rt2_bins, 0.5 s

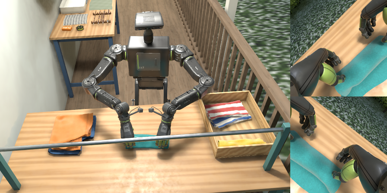R 580 -79 867, -15 10 -98, 97 20 -13, 37, tips 15 21 124, 21 73 125, 4 73 125, -13 74 122, -28 76 109. L 577 82 867, -15 -10 -98, -97 20 13, 38, tips 15 -20 125, 21 -73 125, 4 -73 125, -12 -73 121, -28 -75 109. Base. Camera 1587 90 2119, -75 -6 -66, -6 100 -3

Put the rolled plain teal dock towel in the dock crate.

0 125 132 100 128 145 128 156 128 128 128 128 128 128 128 128 128 128 128 128 128 128 128 122 127 100 128 146 129 154 128 128 128 128 128 128 128 128 128 128 128 128 128 128 128 128 128 128
